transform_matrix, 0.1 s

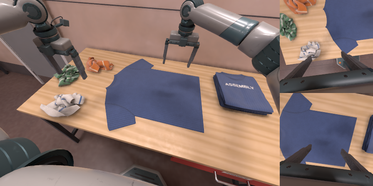R 721 -39 1056, 0 0 -100, 0 -100 0, 128. L 450 446 1092, 0 0 -100, 0 -100 0, 128. Base. Head 15 50. Camera 130 22 1450, 62 16 -77, 26 -97 0
right matrix: 1.000 -0.001 -0.003 0.721 -0.001 -1.000 -0.002 -0.039 -0.003 0.002 -1.000 1.056; gripper: 0.128
left matrix: 1.000 0.000 -0.002 0.450 0.000 -1.000 -0.002 0.446 -0.002 0.002 -1.000 1.092; gripper: 0.128
base: 0.000 0.000 0.000
head: 0.260 0.873

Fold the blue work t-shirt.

right matrix: 1.000 -0.002 -0.002 0.721 -0.002 -1.000 -0.002 -0.038 -0.002 0.002 -1.000 1.030
left matrix: 1.000 -0.001 -0.001 0.451 -0.001 -1.000 -0.001 0.446 -0.001 0.001 -1.000 1.066
head: 0.258 0.871
